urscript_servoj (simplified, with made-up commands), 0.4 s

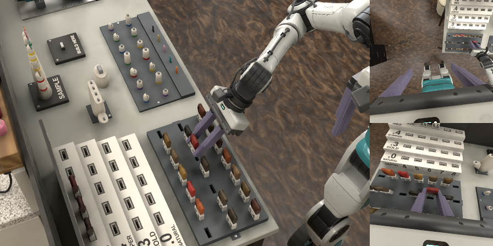R joints -23 52 6 129 27 -69 40, 419 -394 857, 58 -11 -81, -18 -98 0, 33. L joints 145 8 -104 72 143 -103 64, 372 12 1298, 0 0 -100, 0 -100 0, 128. Torso joints 400. Camera 869 206 1991, -33 -48 -81, -83 56 1
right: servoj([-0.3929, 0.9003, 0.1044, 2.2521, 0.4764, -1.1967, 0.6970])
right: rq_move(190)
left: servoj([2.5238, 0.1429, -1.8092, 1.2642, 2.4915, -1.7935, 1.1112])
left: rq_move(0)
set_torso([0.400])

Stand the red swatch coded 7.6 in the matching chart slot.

right: servoj([-0.0567, 0.9904, 0.0218, 2.1370, 0.6643, -1.3297, 0.6495])
right: rq_move(254)
